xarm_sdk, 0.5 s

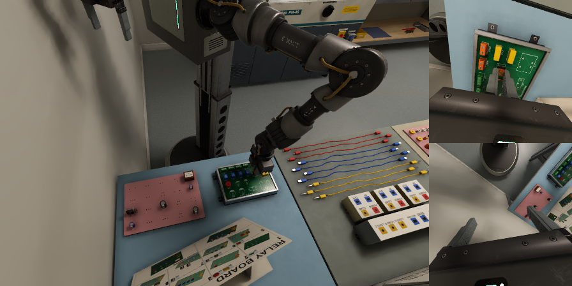R 356 61 513, 0 0 -100, -34 94 0, 110. L 121 542 64, 0 0 -100, 48 88 0, 11. Camera 560 717 813, -43 -42 -80, -74 67 5
right.set_servo_cartesian([355.6, 61.2, 513.2, -179.9, 0.0, -160.1])
right.set_gripper_position(850)
left.set_servo_cartesian([120.6, 541.9, 64.1, 179.9, -0.2, 151.6])
left.set_gripper_position(85)

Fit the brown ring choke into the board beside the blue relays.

right.set_servo_cartesian([355.3, 60.9, 513.3, -179.9, 0.0, -160.2])
left.set_servo_cartesian([120.6, 541.7, 61.2, 179.9, -0.1, 151.6])
left.set_gripper_position(67)
